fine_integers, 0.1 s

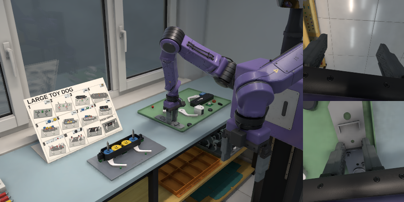R 136 -534 745, 0 0 -100, 99 12 0, 34. L 492 150 1017, 0 0 -100, 0 100 0, 94. Base. Camera 1026 476 1461, -54 -73 -41, -80 60 -1
13570,-53439,74499,-20798,-23517,-2,3426,49186,15043,101691,-3,-31413,-12,9400,0,0,0

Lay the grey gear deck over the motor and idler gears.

14175,-53338,77874,-21052,-23288,-3,141,49174,15064,101699,-2,-31415,-3,9400,3,9,0
